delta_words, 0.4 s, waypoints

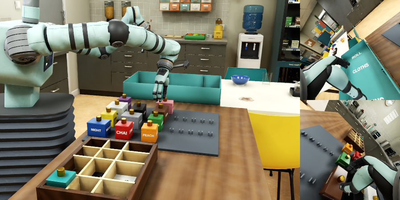R 50 332 1160, 0 100 0, -46 0 -89, 37, tips 12 15 104, 20 64 105, 5 64 105. L 15 198 1544, 0 100 0, -99 0 -12, 81, tips 13 10 103, 18 -89 104, 3 -90 105. Base. Camera 438, 0 28 96, 100 -1 0

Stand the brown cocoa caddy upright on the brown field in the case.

R down 1 near 1 tipaway 0t500499500i500500500m500501500 L tipaway 0 B500500500
